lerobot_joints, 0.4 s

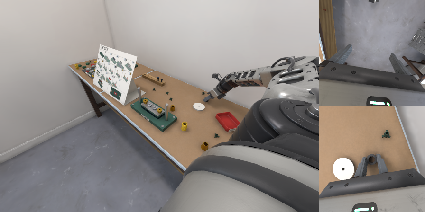R joints 91 94 -130 56 -37 38 -57, 310 -725 800, 49 -7 -87, -14 -99 0, 28. L joints 133 35 -112 86 124 -97 46, 450 187 1143, 0 0 -100, 0 100 0, 110. Torso joints 382. Base. Head -46 40. Camera 99 -61 1265, 53 -55 -64, -72 -70 0
{"right_j1.pos": 91.3, "right_j2.pos": 94.1, "right_j3.pos": -129.9, "right_j4.pos": 55.6, "right_j5.pos": -36.6, "right_j6.pos": 38.2, "right_j7.pos": -57.3, "right_grip.pos": 25, "left_j1.pos": 133.2, "left_j2.pos": 35.4, "left_j3.pos": -112.2, "left_j4.pos": 86.0, "left_j5.pos": 123.7, "left_j6.pos": -97.4, "left_j7.pos": 46.0, "left_grip.pos": 100, "t1.pos": 382.3, "forward.pos": 0.0, "left.pos": 0.0, "turn_left.pos": 0.0, "pan.pos": -45.8, "tilt.pos": 40.1}

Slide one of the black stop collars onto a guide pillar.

{"right_j1.pos": 86.4, "right_j2.pos": 99.9, "right_j3.pos": -114.4, "right_j4.pos": 64.4, "right_j5.pos": -54.3, "right_j6.pos": 41.3, "right_j7.pos": -44.0, "right_grip.pos": 0, "left_j1.pos": 133.1, "left_j2.pos": 35.5, "left_j3.pos": -112.2, "left_j4.pos": 86.1, "left_j5.pos": 123.6, "left_j6.pos": -97.3, "left_j7.pos": 46.0, "left_grip.pos": 100, "t1.pos": 383.2, "forward.pos": 0.1, "left.pos": 0.0, "turn_left.pos": 0.0, "pan.pos": -45.8, "tilt.pos": 40.1}
